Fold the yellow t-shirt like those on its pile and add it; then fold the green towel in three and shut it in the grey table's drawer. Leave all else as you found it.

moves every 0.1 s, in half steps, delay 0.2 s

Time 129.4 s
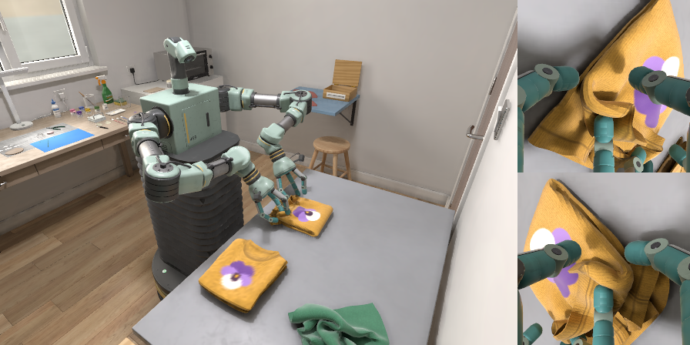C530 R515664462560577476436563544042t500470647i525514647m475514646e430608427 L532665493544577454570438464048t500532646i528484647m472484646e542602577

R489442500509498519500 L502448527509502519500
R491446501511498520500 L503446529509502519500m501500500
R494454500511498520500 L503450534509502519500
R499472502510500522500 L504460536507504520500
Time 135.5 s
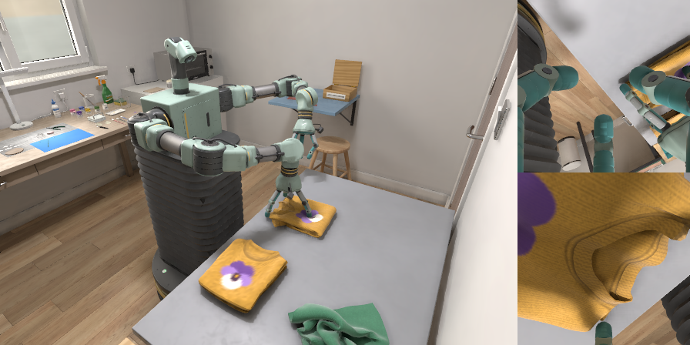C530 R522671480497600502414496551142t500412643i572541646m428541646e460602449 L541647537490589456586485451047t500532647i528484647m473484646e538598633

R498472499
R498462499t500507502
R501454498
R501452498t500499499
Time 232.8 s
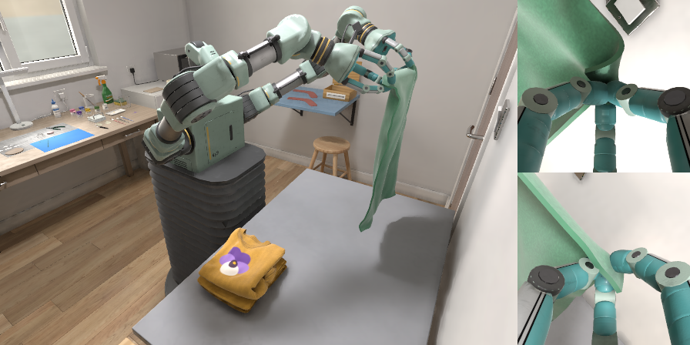C530 R572546429589542482485490402000t500495647i511507646m496504648e460547412 L605546476554544428583481552001t500509644i505500641m490496643e561561574

hold
hold
hold
hold
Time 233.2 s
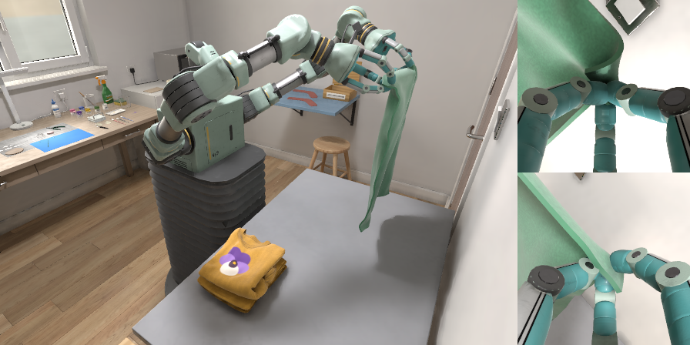C530 R572546429589542482485490402000t500495647i511507646m496504648e460547412 L605546476554544428583481552001t500509644i505500641m490496643e561561574

hold
hold
hold
hold
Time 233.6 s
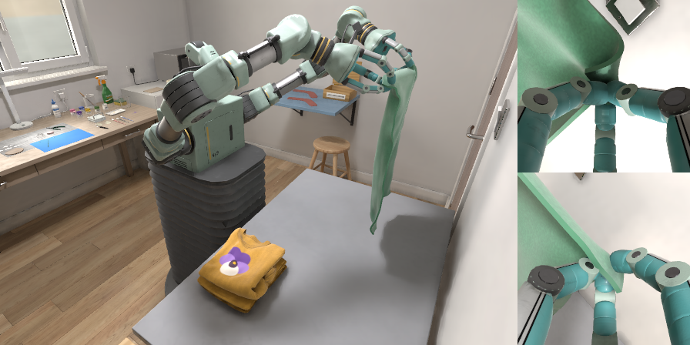C530 R572546429589542482485490402000t500495647i511507646m496504648e460547412 L605546476554544428583481552001t500509644i505500641m490496643e561561574

hold
hold
hold
hold
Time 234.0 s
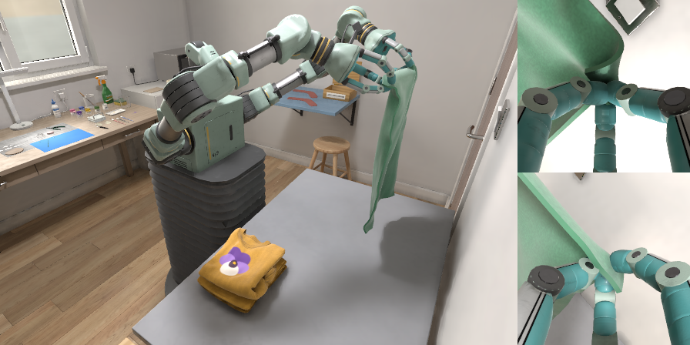C530 R572546429589542482485490402000t500495647i511507646m496504648e460547412 L605546476554544428583481552001t500509644i505500641m490496643e561561574

hold
hold
hold
hold
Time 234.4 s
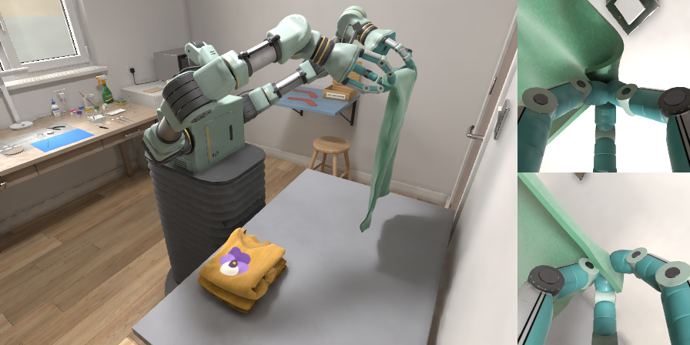C530 R572546429589542482485490402000t500495647i511507646m496504648e460547412 L605546476554544428583481552001t500509644i505500641m490496643e561561574

hold
hold
hold
hold
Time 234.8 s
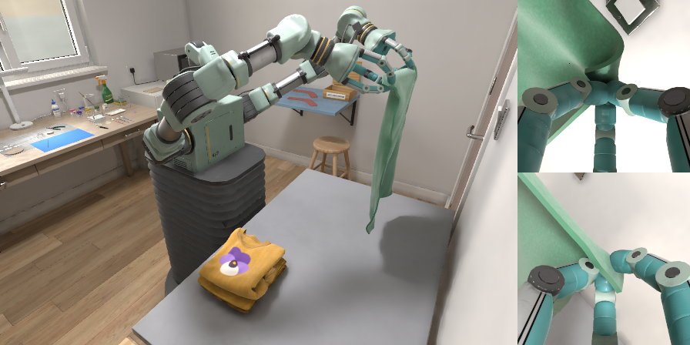C530 R572546429589542482485490402000t500495647i511507646m496504648e460547412 L605546476554544428583481552001t500509644i505500641m490496643e561561574

hold
hold
hold
hold
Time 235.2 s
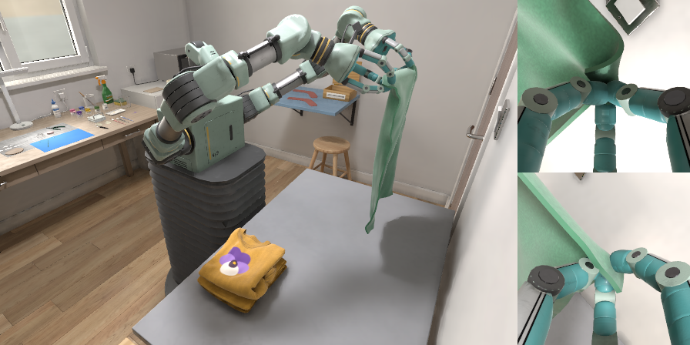C530 R572546429589542482485490402000t500495647i511507646m496504648e460547412 L605546476554544428583481552001t500509644i505500641m490496643e561561574

hold
hold
R503508488499502502500 L505508489
R509518478496502505500 L513520479502500501500
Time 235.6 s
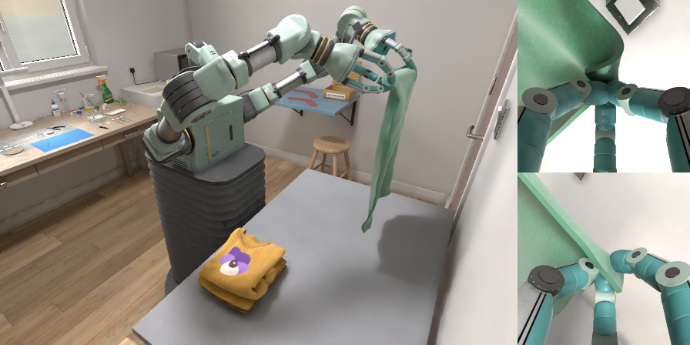C530 R572546429589542482485490402000t500495647i511507646m496504648e460547412 L605546476554544428583481552001t500509644i505500641m490496643e561561574

R518530468495504507500 L519530469504500502500
R521532465494504508500 L522532468504500502500
R521534465496504509500 L522532468504500502500
R520532467494504508500 L522530468504500502500
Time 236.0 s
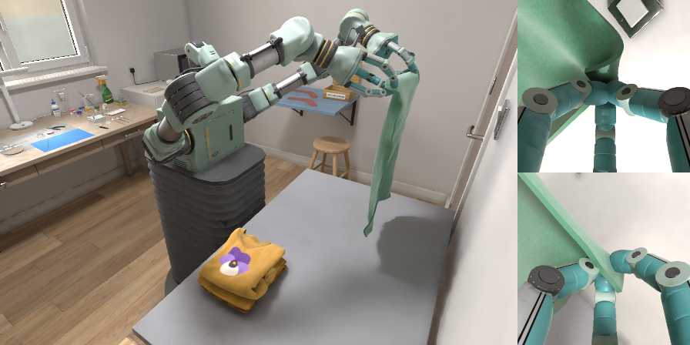C530 R574549427588543480484488402000t500495647i511507646m496504648e461548412 L607549473554545429584481551001t500509644i505500641m490496643e562562572

R519532469495504507500 L520530467504500502500
R520532467495506507500 L520532467503500503500
R521532465494506508500 L520532467503500503500
R521532465494504508500 L522532468
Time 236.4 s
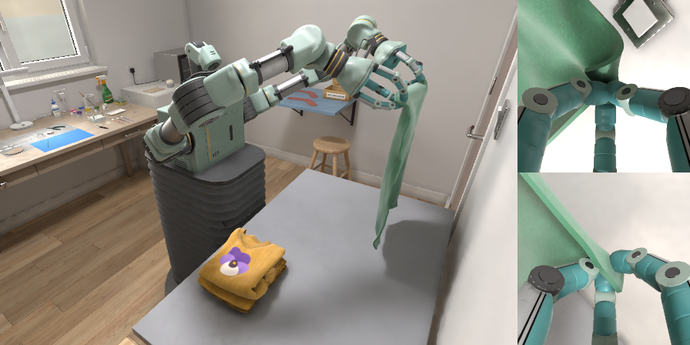C530 R578555421585547477482484403000t500495647i511508646m496504648e465550413 L611555467553547429584481551001t500509644i505500641m490496643e564564567

R520532467494504508500 L521530470504500502500
R519532469495504507500 L521530470504498502500
R519530469495504507500 L519530469504498502500
R519530469495504507500 L520530467504500502500
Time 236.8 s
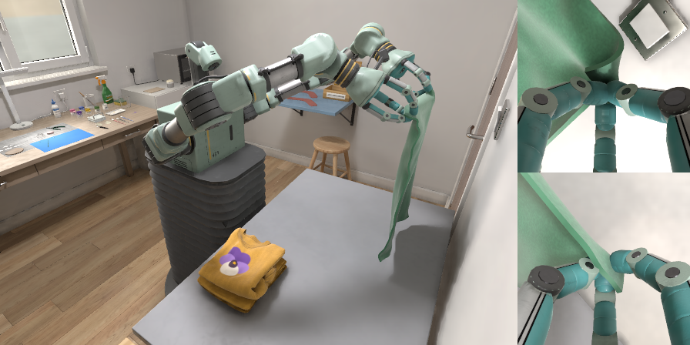C530 R582560416582550473481480404000t500495647i511508646m496504648e469553414 L615560462552549430584482550001t500509644i505500641m490496643e565567561

R518530467494506508500 L520532467504500502500
R520532467494506508500 L520532467504500502500
R519532469494504508500 L521530470
R519528471495504507500 L521530472501500503500
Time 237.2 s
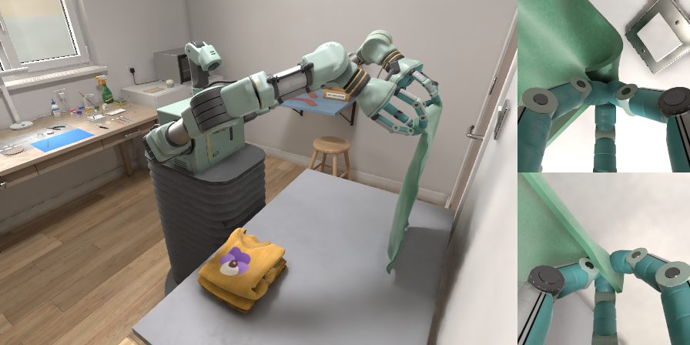C530 R587567410579553469479476405000t500495647i510508646m496504648e473555416 L619567456551551431585482550001t500509644i505500641m490496643e566569555

R511520479 L513518479
L505508489502500501500
hold
R493496501500500500500
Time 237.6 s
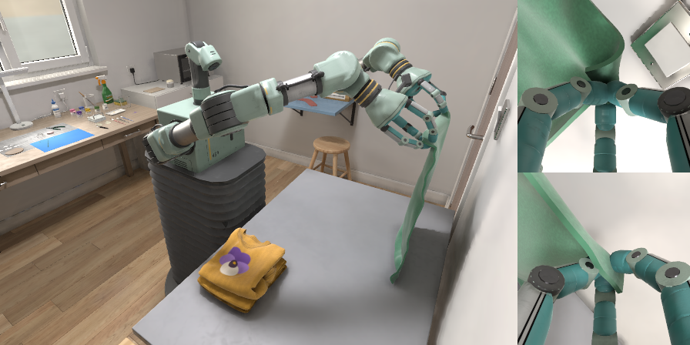C530 R591572405576556466478473406000t500495647i510508646m496504648e478558418 L623572451551553432585483550001t500509644i505500641m490496643e566571549

hold
R496496500
hold
hold
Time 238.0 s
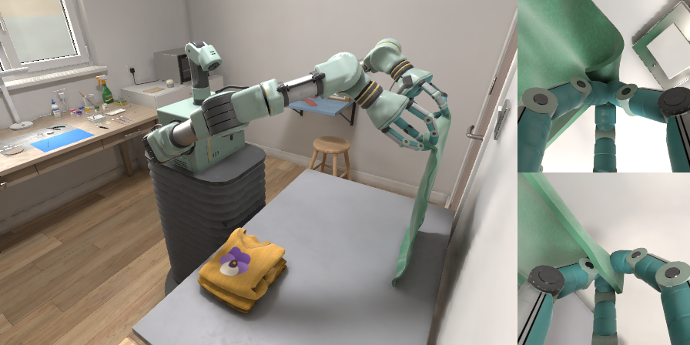C530 R590573404576556466478472406000t500495647i510508646m496504648e478558418 L623573451551553432585482549001t500509644i505500641m490496643e566571549

R496498500
hold
hold
hold
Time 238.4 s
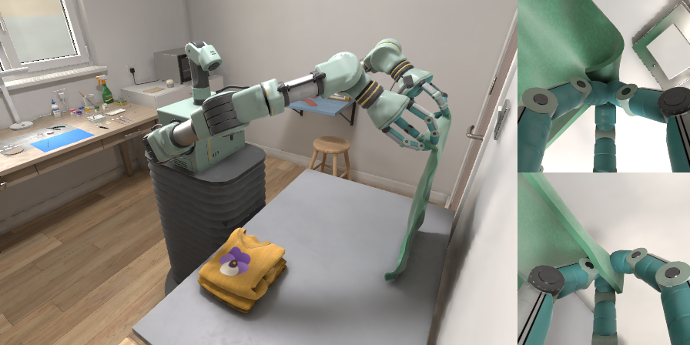C530 R591573404575556466478473406000t500495647i510508646m496504648e478558418 L623573451551553432585482549001t500509644i505500641m490496643e566571549

hold
hold
hold
hold
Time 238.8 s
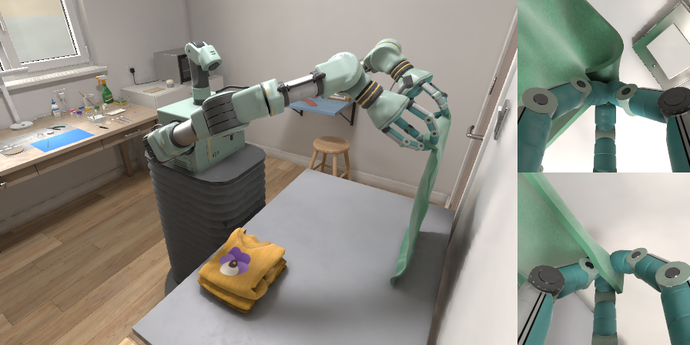C530 R591573404575556466478472406000t500495647i510508646m496504648e478558418 L623573451551553432585482549001t500509644i505500641m490496643e566571549

hold
hold
hold
hold
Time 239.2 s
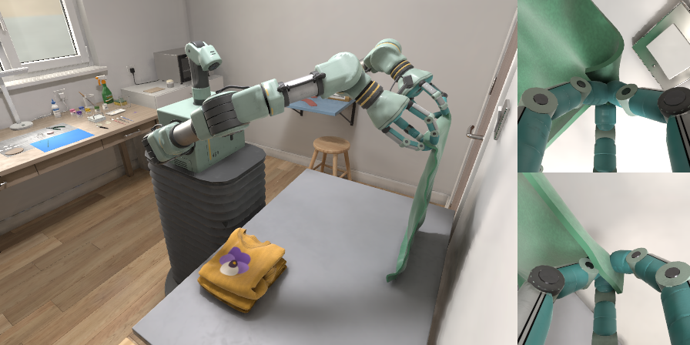C530 R591573404575556466478472406000t500495647i510508646m496504648e478558418 L623573451551553432585482549001t500509644i505500641m490496643e566571549

hold
hold
hold
hold
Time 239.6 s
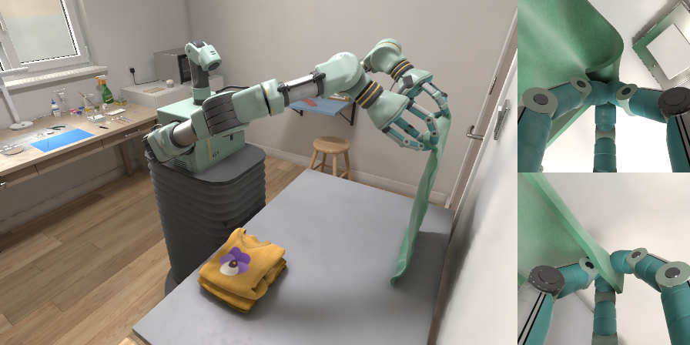C530 R591573404575556466478472406000t500495647i510508646m496504648e478558418 L623573451551553432585482549001t500509644i505500641m490496643e566571549

hold
hold
hold
hold
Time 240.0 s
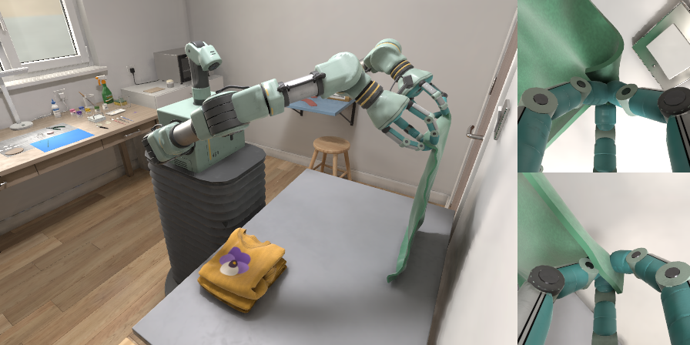C530 R591573404575556466478472406000t500495647i510508646m496504648e478558418 L623573451551553432585482549001t500509644i505500641m490496643e566571549

hold
hold
hold
hold
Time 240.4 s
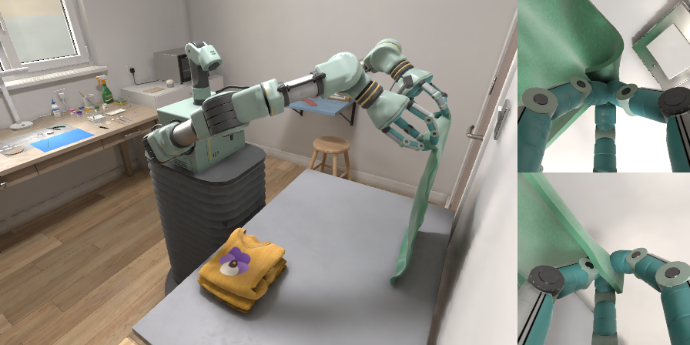C530 R591573404575556466478472406000t500495647i510508646m496504648e478558418 L623573451551553432585482549001t500509644i505500641m490496643e566571549

hold
hold
hold
hold
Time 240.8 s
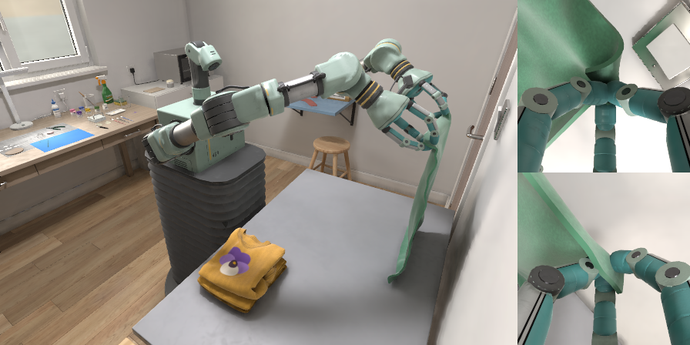C530 R591573404575556466478472406000t500495647i510508646m496504648e478558418 L623573451551553432585482549001t500509644i505500641m490496643e566571549

hold
hold
R492490503 L494490504
R487484505 L488484508
R480478511502500501500 L479478513501500503500
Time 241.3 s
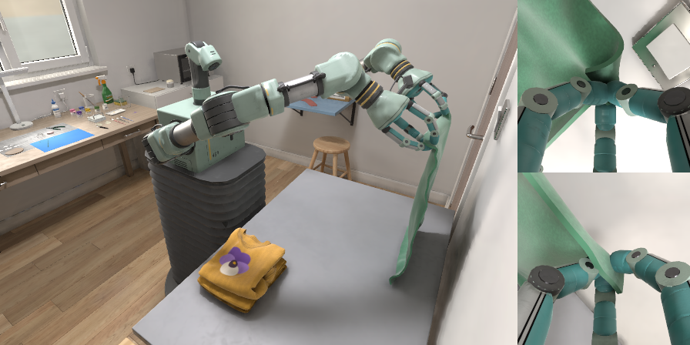C530 R591573404575556466478472406000t500495647i510508646m496504648e478558418 L623573451551553432585482549001t500509644i505500641m490496643e566571549

R471476516503500503500 L471476518
R459478524505498504500 L461476525502500505500
R451480529507498505500 L455478531504502506500
R442484534508498506500 L445484538505502509500
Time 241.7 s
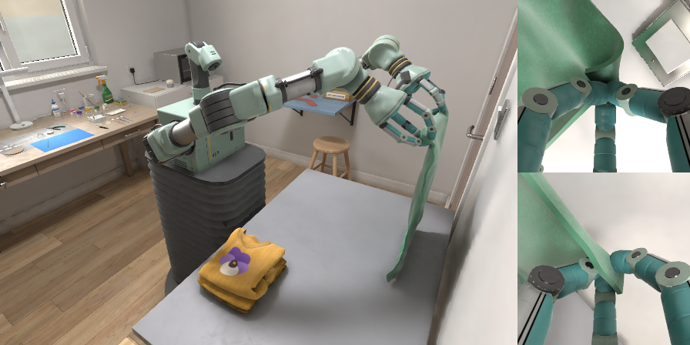C530 R589570406575557466478473406000t500495647i510508646m496504648e476556418 L621570452550554432585483549001t500509644i505500641m490496643e566569550

R435490540508498506500 L436490543507502509500
R428494548510498508500 L428494548507502509500
R421496554511496509500 L423496554508502512500
R413496557513496510500 L415496558508504512500
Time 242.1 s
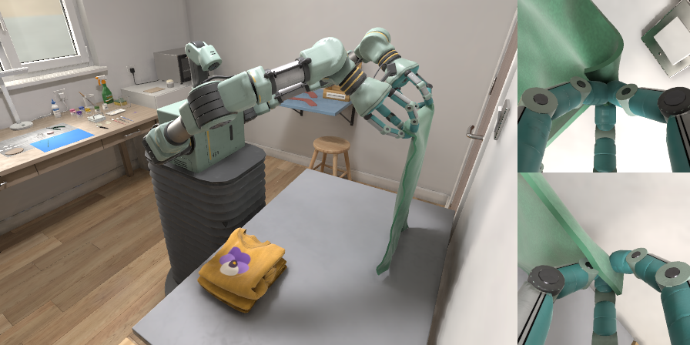C530 R580568411574560469480476405000t500495647i510508646m496504648e470552416 L613568458547557433586485548001t500509644i505500641m490496643e565566557

R408496559513496510500 L409496562507504514500
R402498563512496512500 L404496564509504515500
R400498567512496512500 L402496567509504515500
R398498568514496513500 L399496570511504515500e483480556
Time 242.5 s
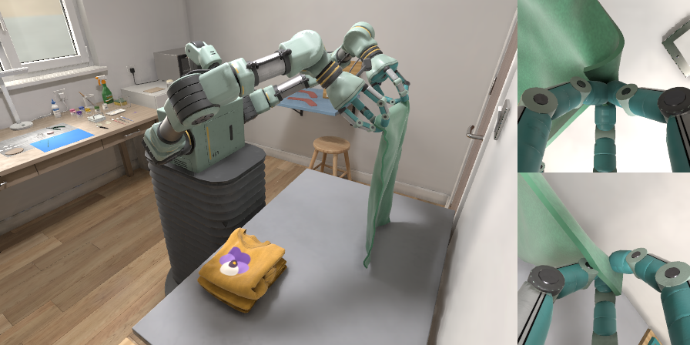C530 R566568421571566475483481403000t500495647i510507646m496504648e460548412 L599568467542563435588489546001t500509644i505500641m490496643e564564566

R395496569516496513500 L396496571511504515500m525513482
R394496571516496513500 L394496572511504515500
R394498571514496513500 L394498572510504517500
R395498569514496513500 L394498571508504516500
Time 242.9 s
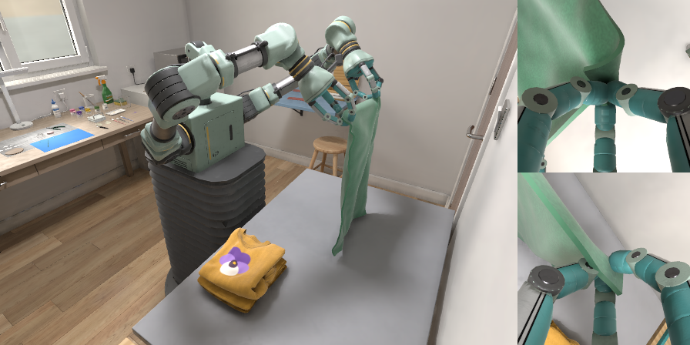C530 R550568432567572481486487402000t500495647i510507646m496504648e450544410 L583568479535569437590494544001t500509644i505500641m490496643e561561577

R397498570514496513500 L397498570508504516500
R400496567514496513500 L402496567509504515500
R403498566514496513500 L405496566511504515500
R407498561512496512500 L409496562510504513500
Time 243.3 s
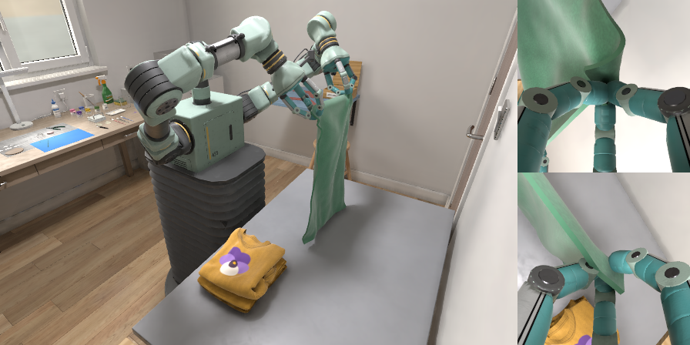C530 R532568444563577489489494401000t500495647i510507646m496504648e442541409 L565568491528575440591501542001t500509644i505500641m490496643e558560585

R413498557513496510500 L413498557510504513500
R420496551511496509500 L419498553508504512500
R428498548511496509500 L427498550508504512500
R436498543510498508500 L436496545507504509500
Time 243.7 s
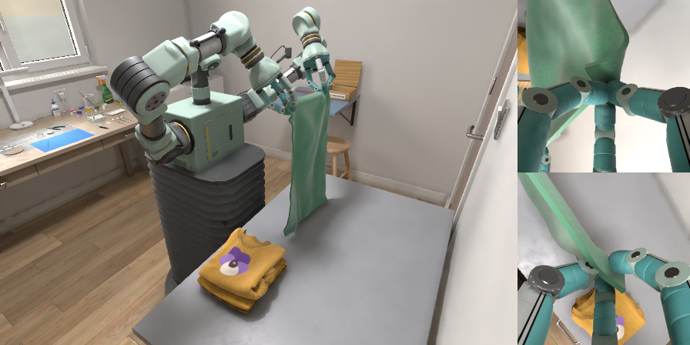C530 R517568455558581496491501400000t500495647i510507646m496504648e436539408 L549568502521580443591505541001t500509644i505500641m490496643e555558591

R443498537508498508500 L443496539505502509500
R452498532507498505500 L453496530506502507500e487492514
R461498525507498505500 L461498525504502506500
R471498518 L471498518
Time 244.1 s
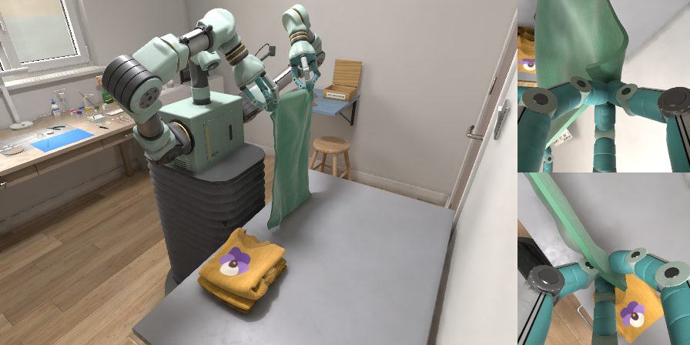C530 R507568462555584501493506400000t500495647i510507646m496504648e432538409 L539568509515583446592509539001t500509644i505500641m490496643e553557594

R480496511 L480498511
L489498506501500503500
hold
hold
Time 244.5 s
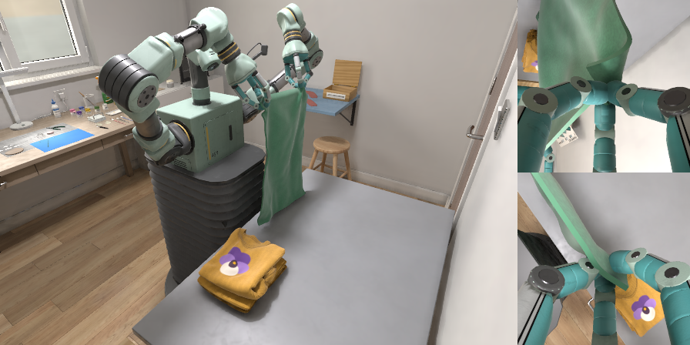C530 R500568466552585504493509401000t500495647i510507646m496504648e431538409 L533568513512584447592511539001t500509644i505500641m490496643e552556596

hold
hold
hold
hold
